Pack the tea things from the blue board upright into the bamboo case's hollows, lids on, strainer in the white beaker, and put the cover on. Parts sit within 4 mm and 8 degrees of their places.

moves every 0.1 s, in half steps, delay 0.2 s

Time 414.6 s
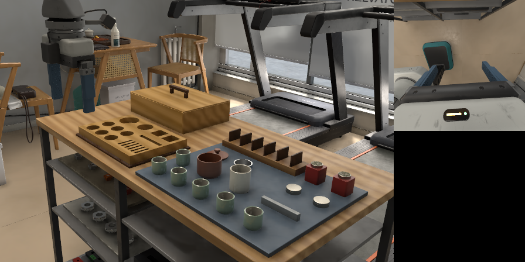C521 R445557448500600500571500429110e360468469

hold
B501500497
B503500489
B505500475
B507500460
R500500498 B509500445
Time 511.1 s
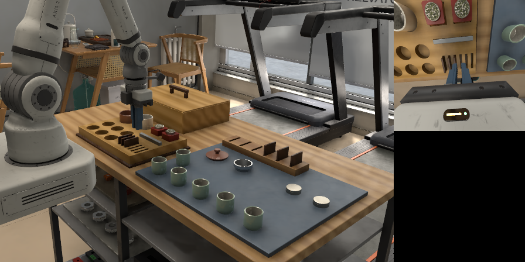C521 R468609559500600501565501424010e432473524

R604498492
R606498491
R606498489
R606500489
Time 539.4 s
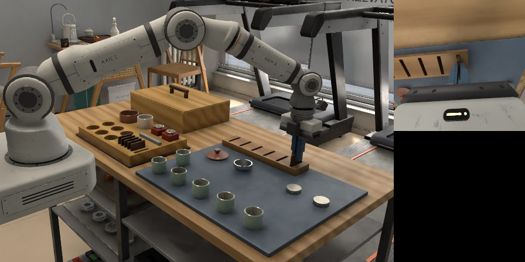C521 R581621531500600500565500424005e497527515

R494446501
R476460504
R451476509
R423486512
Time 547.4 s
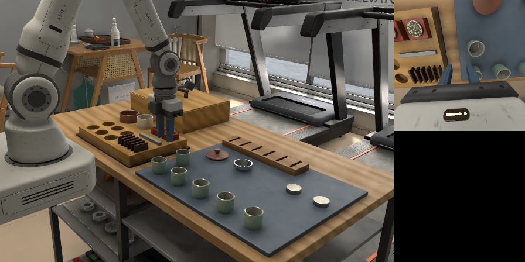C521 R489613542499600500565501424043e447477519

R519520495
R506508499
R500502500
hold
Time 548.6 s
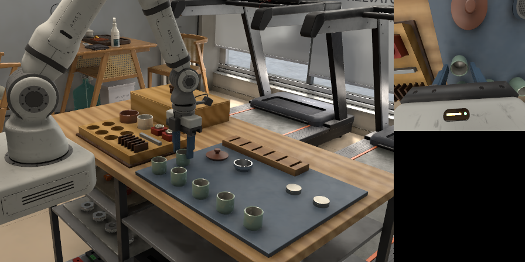C521 R498625539500600501565501424052e459484522

hold
R500500500
hold
R500500500500500500487
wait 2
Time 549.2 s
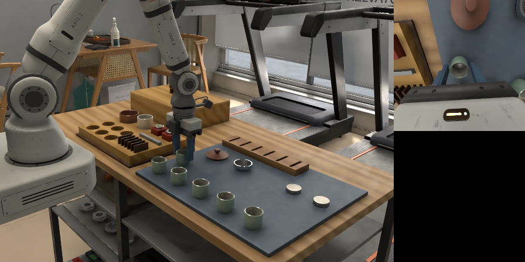C521 R498626539500600501565501424045e459484522

hold
hold
R500500500500500500495
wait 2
R500482500
R496464503
R484448515
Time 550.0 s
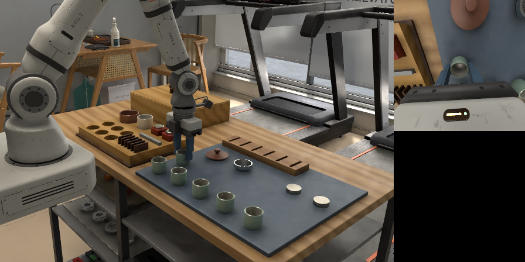C521 R498625539500600501565501424043e458483521

R469442530
R452448549
R436460564
R427476572
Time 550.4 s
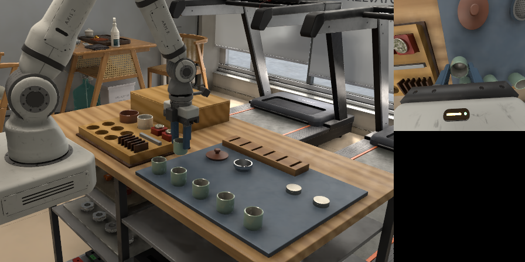C521 R493614544500600501565500424043e446477521

R426486574
R424492574
R424496576
R424500576
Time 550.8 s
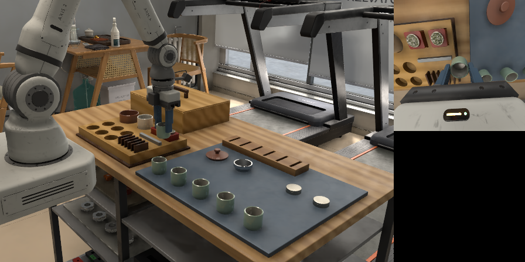C521 R476609562501600500565500424043e436474526

R424500576
R424500576
R424502576
R424502576
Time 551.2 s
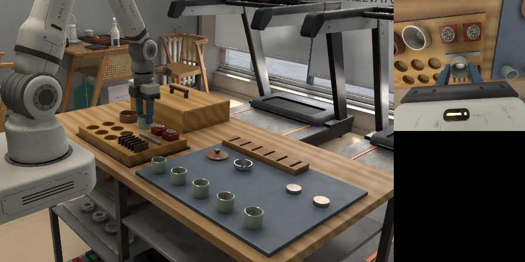C521 R459609578500600500565500424043e429475533

R424502576
R424506576
R424510576
R428518574
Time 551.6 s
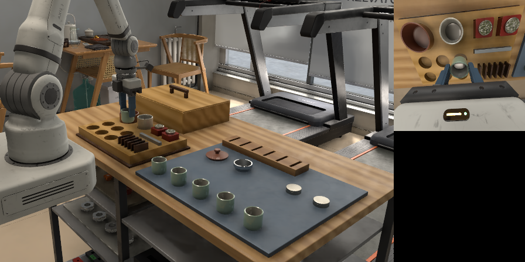C521 R445609592500600500565500424043e422477542

R435526566
R452534549
R471536530
R488524512
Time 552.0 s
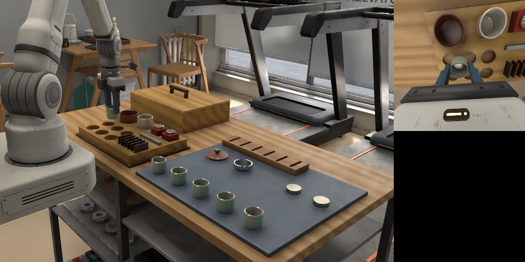C521 R430613607500600501565500424043e417482552

R497510505500500500500
hold
hold
hold
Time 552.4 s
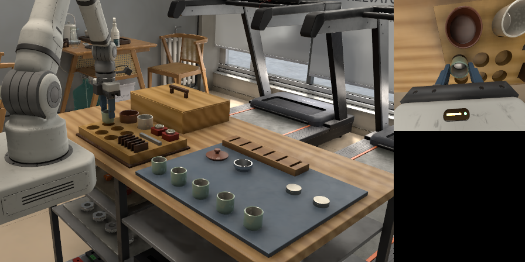C521 R428618610500600501565500424043e417485556

R500502498
R500508498
R500514500
R500518500
R500522500
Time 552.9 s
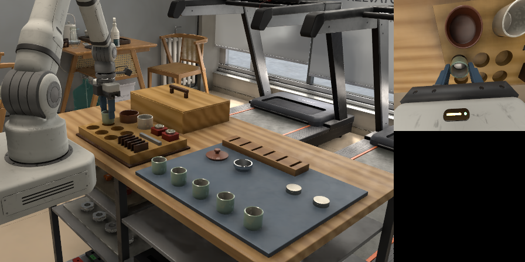C521 R428620610500600500565500424043e417485557

R500522500
R500516500
R500510500
hold
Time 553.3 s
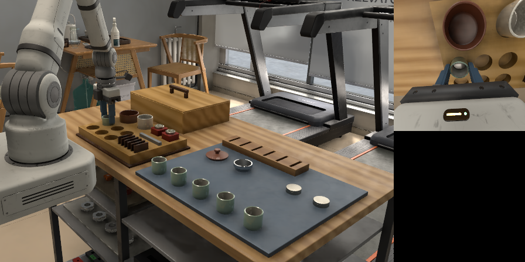C521 R428624610500600500565500424043e418488560

hold
R500500500500500500510
R500500500500500500507
hold
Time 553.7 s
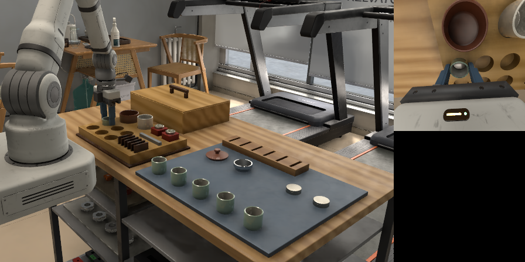C521 R428624610500600501565500424047e418488560

hold
hold
hold
R500484500
R500466500
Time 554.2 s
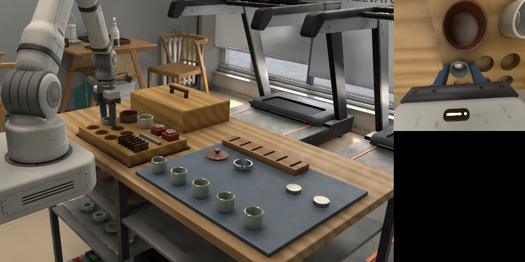C521 R428625610500600501565500424050e418488560

R500454498
R503452495
R513464479
R525480459500500500510
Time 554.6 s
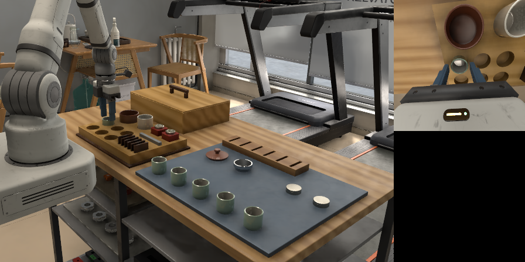C521 R428616609500600501565501424050e417483554

R540490438
R549494422
R554496413
R555498411
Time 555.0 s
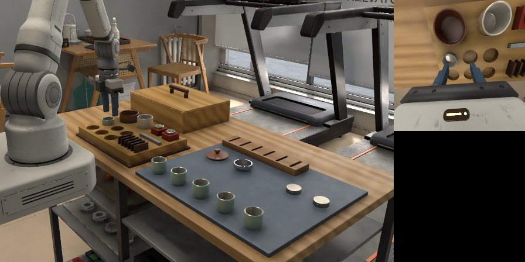C521 R434613599500600501565501424060e420479545

R557500411
R557500411
R555500411
R555498411
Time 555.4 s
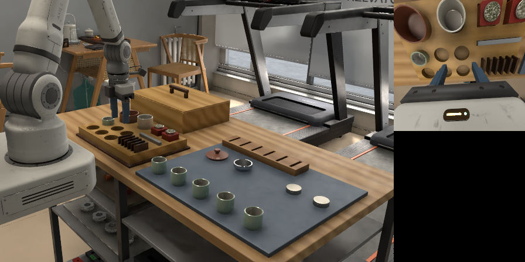C521 R448613578500600501565501424060e425475535

R555500411
R557500411
R557500411
R557500411
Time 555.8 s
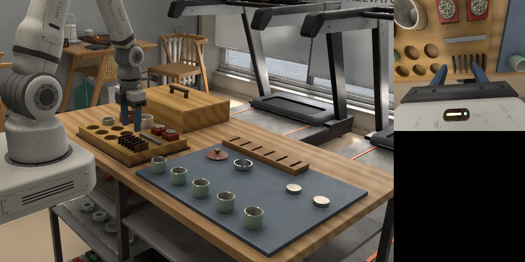C521 R458613561500600501565501424060e430472525

R555502411
R555504411
R556510413
R553514420
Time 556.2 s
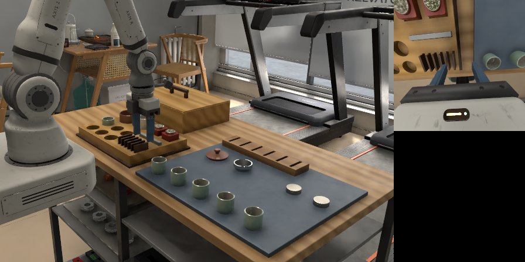C521 R470613541500600501565501424060e436472516

R542520440
R528522461
R513516481
R505508495
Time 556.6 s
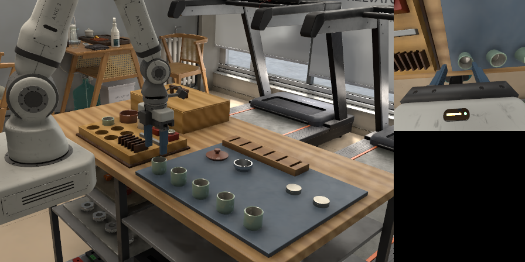C521 R480617525500600501565501424060e444474512

R502502500
hold
hold
hold
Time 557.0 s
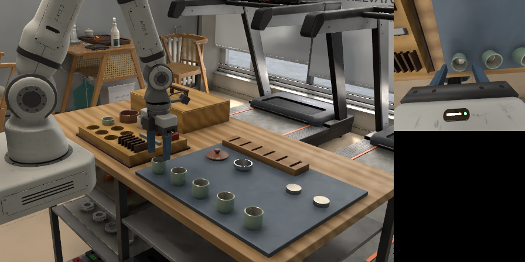C521 R481618525500600501565500424060e445475512

R500508500
R500518500498500500492
R500528500
R500532500
